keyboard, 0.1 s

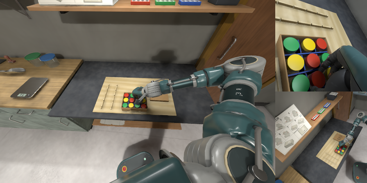R -2 555 355, 0 100 0, -71 0 71, 19, tips 15 21 124, 15 67 126, 7 44 69, -10 41 61, -22 40 55. Base. Head -21 52. Camera 610, 0 79 61, 100 0 0

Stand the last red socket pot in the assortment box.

> q1 x15 thumb 0 -2 0 index 0 2 0
